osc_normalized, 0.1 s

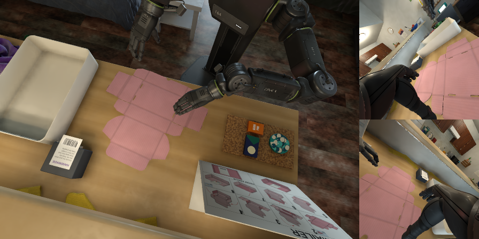R 547 -102 237, 0 0 -100, 100 0 0, 81, tips 13 -10 103, 18 89 104, 3 90 105, -11 90 102, -24 88 86. L 590 122 149, 26 -10 -96, -78 56 -27, 81, tips 13 10 103, 18 -89 104, 3 -90 105, -11 -90 102, -24 -88 86. Base. Camera 815 220 711, -28 -15 -95, -63 77 6

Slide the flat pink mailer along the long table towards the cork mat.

[0.000, 0.000, 0.000, 0.000, 0.000, 0.000, -1.00, 0.000, 0.000, 0.000, 0.000, 0.000, 0.000, 0.000, 0.000, 0.000, 0.000, 0.000, 0.000, 0.000, 0.000, 0.000, 0.003, -0.005, -0.002, 0.000, 0.000, 0.000, -1.00, 0.000, 0.000, 0.000, 0.000, 0.000, 0.000, 0.000, 0.000, 0.000, 0.000, 0.000, 0.000, 0.000, 0.000, 0.000, 0.000, 0.000, 0.000]
